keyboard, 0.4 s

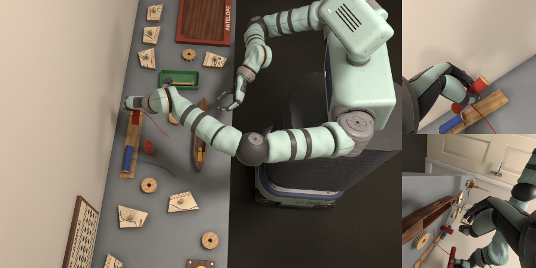R 104 1078 603, -83 52 -18, 19 -4 -98, 17, tips 13 25 105, 18 54 105, 4 54 105. L -183 1077 584, -13 96 25, 99 14 -3, 19, tips 13 -19 105, 18 -50 106, 4 -50 106. Base. Camera 1213, 3 91 41, 100 -4 0

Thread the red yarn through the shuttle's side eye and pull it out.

R> d27 f11 s75 k2 q5 j13 L> d43 r67 s22 i22 l1 x15
